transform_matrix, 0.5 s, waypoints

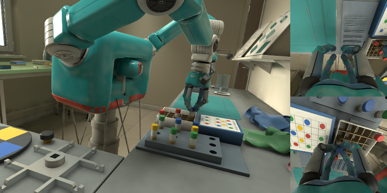R 403 -29 89, -3 -2 -100, -92 38 2, 12, tips 0 -12 122, 14 0 123, 0 14 123, -11 0 123. L 395 192 177, -2 -1 -100, 81 -59 -1, 21, tips 0 17 123, 17 0 123, 0 -17 123, -17 0 123. Base. Camera 508 -655 250, -42 88 -22, 89 44 8
right matrix: -0.383 -0.923 -0.029 0.403 -0.923 0.384 -0.024 -0.029 0.033 0.017 -0.999 0.089; gripper: 0.012; thumb: 0.000 -0.012 0.122; index: 0.014 0.000 0.123; middle: 0.000 0.014 0.123; ring: -0.011 0.000 0.123
left matrix: 0.586 0.810 -0.020 0.395 0.810 -0.586 -0.008 0.192 -0.018 -0.011 -1.000 0.177; gripper: 0.021; thumb: 0.000 0.017 0.123; index: 0.017 0.000 0.123; middle: 0.000 -0.017 0.123; ring: -0.017 0.000 0.123
base: 0.000 0.000 0.000

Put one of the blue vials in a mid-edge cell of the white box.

right matrix: -0.383 -0.923 -0.026 0.404 -0.923 0.383 -0.026 -0.030 0.034 0.014 -0.999 0.074; gripper: 0.000; thumb: 0.000 0.000 0.116; index: -0.007 0.001 0.111; middle: 0.001 -0.006 0.111; ring: 0.008 0.001 0.112
left matrix: 0.586 0.810 -0.020 0.395 0.810 -0.586 -0.009 0.193 -0.019 -0.011 -1.000 0.177; index: 0.018 0.000 0.123
